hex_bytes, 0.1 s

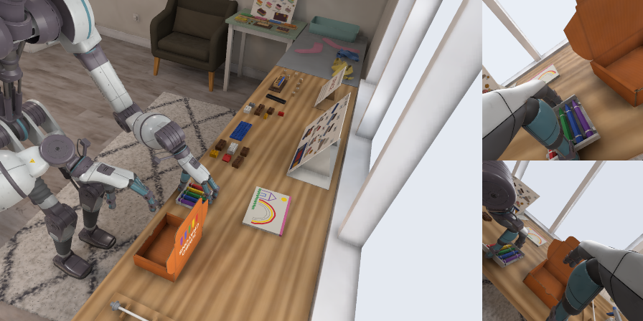R -248 750 615, 30 95 -10, 94 -31 -13, 119, tips 21 -13 152, 30 128 154, 6 130 154. L -73 891 806, 0 100 1, -94 -1 34, 108, tips 22 7 154, 30 -121 156, 6 -121 154. Base. Camera 916, 8 66 75, 99 -12 0

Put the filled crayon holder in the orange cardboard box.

7B680E7F18047F37AA0007FF8258027FC7E28108007EB8008008007D980080080037C800800800800800800800800800800800800
